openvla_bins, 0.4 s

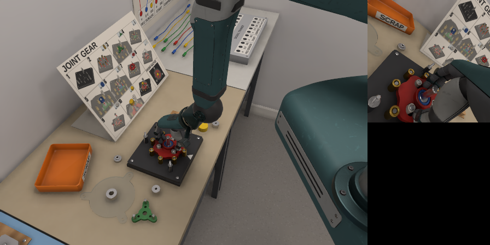R -45 65 882, -3 69 73, -81 -44 39, 44, tips 15 17 124, 24 76 126, 6 77 125. Base. Camera 733, 1 -70 -72

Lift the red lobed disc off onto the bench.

128 128 128 128 129 128 35 130 148 123 127 118 126 128 119 126 128 128 128
